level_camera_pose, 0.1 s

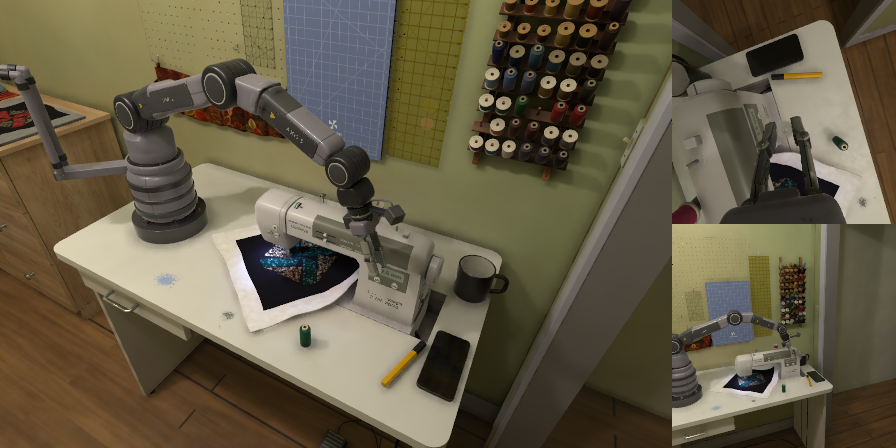R 88 497 562, 31 93 -18, -53 1 -85, 19. Camera 690, 1 58 81, 100 -2 0
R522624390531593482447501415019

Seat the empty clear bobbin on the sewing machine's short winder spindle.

R524613395533593482451500413000
